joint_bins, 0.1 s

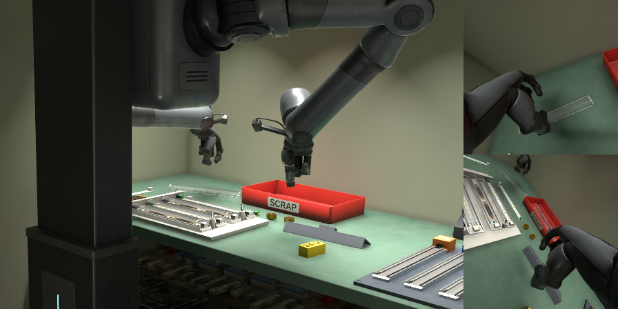R joints 81 71 -128 133 -3 -40 102, 413 -109 995, 0 0 -100, 87 49 0, 19, tips 17 22 107, 26 71 109, 6 44 74, -13 40 67. L joints 20 38 -26 82 14 -61 55, 647 362 954, 2 -2 -100, -90 -43 -1, 19, tips 17 -21 108, 26 -70 110, 6 -44 75, -13 -40 67. Torso joints 826. Base. Camera -890 -1034 1331, 75 64 -16, 65 -76 2

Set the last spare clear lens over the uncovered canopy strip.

128 128 128 128 128 128 128 52 128 128 128 128 128 128 128 128 128 128 128 128 127 127 128 123 128 132 128 52 128 128 128 128 128 128 128 128 128 128 128 128 128 128 128 128
